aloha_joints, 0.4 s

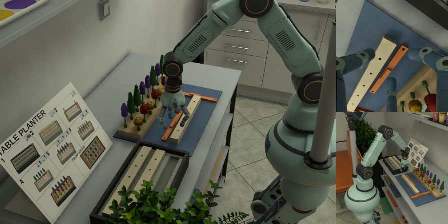R joints -17 28 107 -2 40 18, 455 139 109, 0 0 -100, 100 0 0, 60, tips 0 -38 146, 33 19 146, -33 19 147. Torso joints 309. Base. Camera 80 1215 981, 28 -76 -59, -94 -34 0
[-0.290, 0.490, 1.862, -0.032, 0.703, 0.313, 0.42, 0.000, -0.038, 0.146, 0.033, 0.019, 0.146, -0.033, 0.019, 0.147, 0.309, 0.000, 0.000, 0.000]

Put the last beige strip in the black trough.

[-0.079, 0.442, 1.937, -0.014, 0.675, 0.090, 0.42, 0.000, -0.038, 0.146, 0.033, 0.019, 0.147, -0.033, 0.019, 0.147, 0.309, 0.000, 0.000, 0.000]
